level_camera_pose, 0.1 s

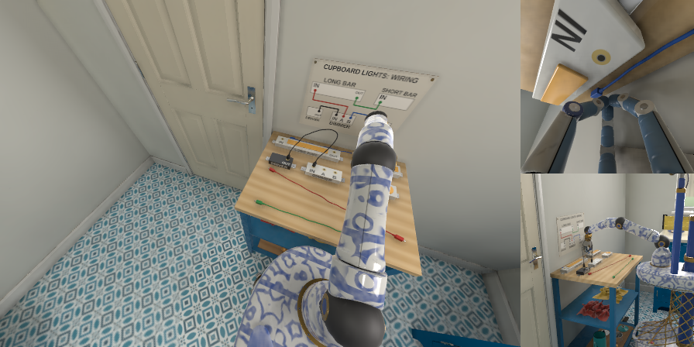R 568 618 585, 53 84 13, 11 -22 97, 0, tips 0 -5 146, 9 5 146, -8 5 147. Base. Camera 660, 0 80 60, 100 0 0
R642655396553584513511478597000t500500500i500500500m500500500 B500500500

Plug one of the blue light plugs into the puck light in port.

R643657396553584513511478597000t500502499i498499499m504498498
